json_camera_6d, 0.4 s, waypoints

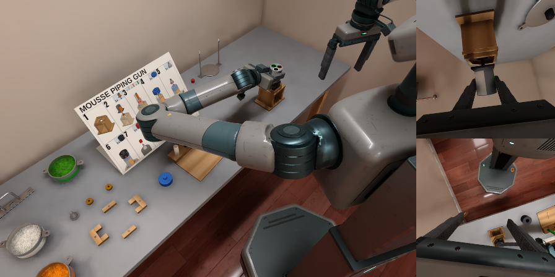R 451 -231 907, 3 61 79, -96 24 -15, 128. L 288 -281 1126, 67 -29 68, -70 -56 45, 51. Base. Camera 888, -3 -61 -79
{"right": {"position": [0.451, -0.231, 0.907], "rotation": [0.286, 0.752, -0.594, -0.958, 0.245, -0.151], "gripper": 0.128}, "left": {"position": [0.288, -0.281, 1.126], "rotation": [-0.246, 0.778, 0.578, -0.699, -0.556, 0.449], "gripper": 0.051}, "base": [0.000, 0.000, 0.000]}

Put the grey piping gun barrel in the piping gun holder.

{"right": {"position": [0.451, -0.231, 0.907], "rotation": [0.286, 0.753, -0.593, -0.958, 0.245, -0.151], "gripper": 0.128}, "left": {"position": [0.288, -0.263, 1.149], "rotation": [-0.247, 0.778, 0.578, -0.700, -0.556, 0.448], "gripper": 0.042}, "base": [0.000, 0.000, 0.000]}
